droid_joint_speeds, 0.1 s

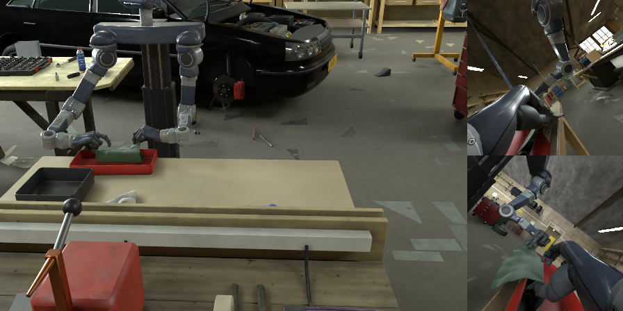R joints 59 38 -69 60 115 -103 -104, 394 -163 887, -14 69 -71, -15 69 70, 45, tips 15 17 124, 24 77 126, 6 77 125, -10 40 66, -21 39 59. L joints 75 -7 -70 88 80 -99 -95, 319 -32 892, -6 -77 -64, 4 64 -77, 0, tips 14 -41 126, 24 -49 125, 6 -48 126, -10 -43 56, -22 -42 51. Torso joints 618. Base. Camera 2271 531 1744, -90 -5 -43, -5 100 -1

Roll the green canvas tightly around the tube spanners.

[-0.01, -0.01, 0.02, -0.01, 0.06, -0.03, 0.06, 0.53, 0.000, 0.000, 0.000, 0.000, 0.000, 0.000, 0.000, 0.000, 0.000, 0.000, 0.000, 0.000, 0.000, 0.000, 0.000, 0.00, 0.00, 0.00, 0.00, 0.00, 0.00, 0.00, 1.00, 0.000, 0.000, 0.000, 0.000, 0.000, 0.000, 0.000, 0.000, 0.000, 0.000, 0.000, 0.000, 0.000, 0.000, 0.000, 0.000, 0.000, 0.000, 0.00]
